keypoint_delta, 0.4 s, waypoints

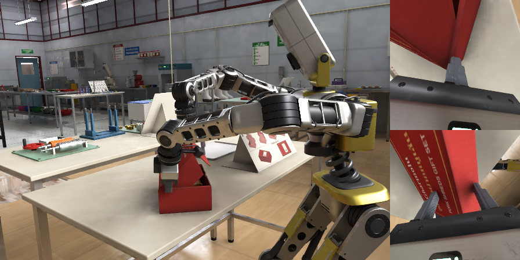R -23 266 1042, 8 100 1, 99 -8 10, 74. L -92 344 926, -11 89 45, 5 46 -89, 0. Base. Camera 432, -1 18 98, 100 3 0

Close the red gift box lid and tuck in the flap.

R503510503488492500465511497 L499511501502504492501501500 B500500500
